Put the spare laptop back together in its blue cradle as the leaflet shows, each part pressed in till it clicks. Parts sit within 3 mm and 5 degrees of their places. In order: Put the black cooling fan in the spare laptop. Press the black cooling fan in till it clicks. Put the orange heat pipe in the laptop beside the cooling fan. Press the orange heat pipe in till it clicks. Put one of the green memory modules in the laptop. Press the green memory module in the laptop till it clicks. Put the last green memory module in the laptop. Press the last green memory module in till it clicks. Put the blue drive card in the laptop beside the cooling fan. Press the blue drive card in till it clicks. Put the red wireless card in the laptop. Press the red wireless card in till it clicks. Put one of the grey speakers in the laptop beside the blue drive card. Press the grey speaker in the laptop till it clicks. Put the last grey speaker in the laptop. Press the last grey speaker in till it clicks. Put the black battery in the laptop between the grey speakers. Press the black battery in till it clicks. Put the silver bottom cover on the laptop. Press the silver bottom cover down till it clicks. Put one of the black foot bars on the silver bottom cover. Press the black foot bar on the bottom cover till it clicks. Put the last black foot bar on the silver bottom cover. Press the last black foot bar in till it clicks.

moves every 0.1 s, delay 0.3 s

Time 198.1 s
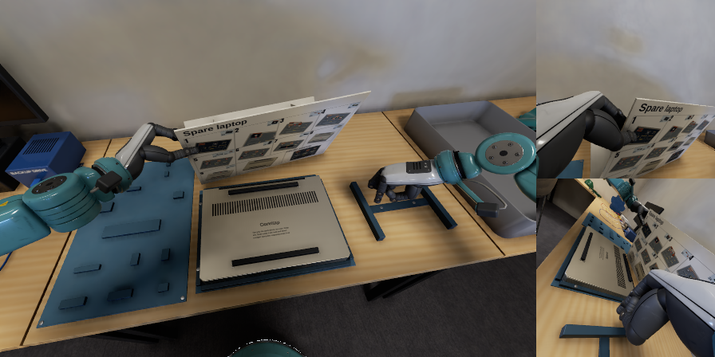C551 R564609326487599505408486536000t521544580i517548624m506544575e622567252 L458579340580546538522536409000t515461624i521449626m504449624e368564254

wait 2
L499498505497501499500t502472486m501504498
L497496512494501499500
L496495518492501498500
L495495520490500498500
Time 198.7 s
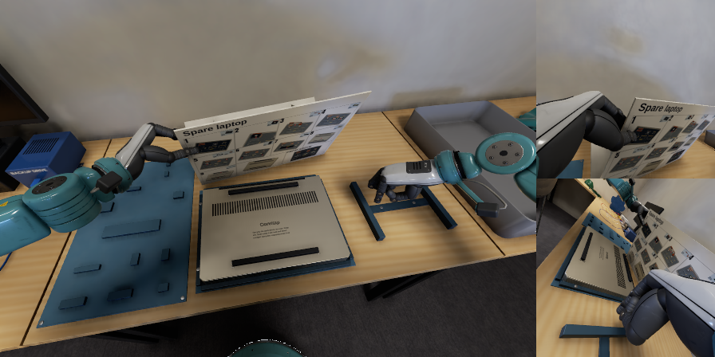C551 R564609326487599505408486536000t521544580i517548624m506544575e622567252 L458579340580546537522536409000t515461624i521449626m504449624e369564254

L494495522489500498500
L493495525488501497500
L494496527487501497500
L494497529487501497500
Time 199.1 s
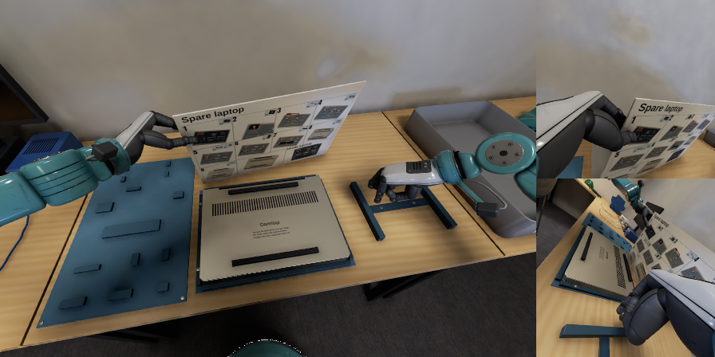C551 R564609326487599505408486536000t521544580i517548624m506544575e622567252 L456577347582548531522523405000t515461624i521449626m504448624e369559260

L494499530486501497500
L493500530486500497500
L493502530486500497500
L494503529486501497500
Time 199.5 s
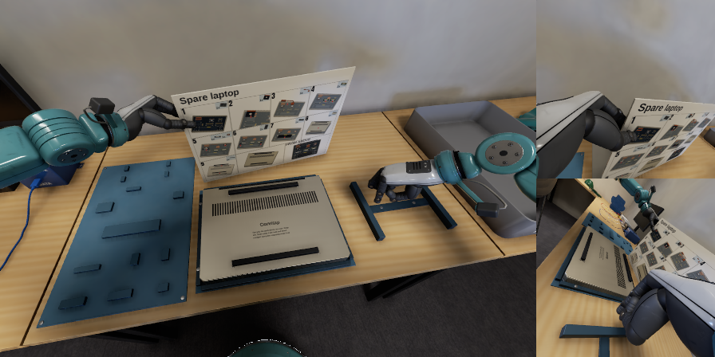C551 R564609326487599505408486536000t521544580i517548624m506544575e622567253 L454576358585549521521505402000t515461624i521449626m504448624e371553268

L495504528487501497500e516497524
L496505526488501497500
L496506523489501497500
L497506521490501497500
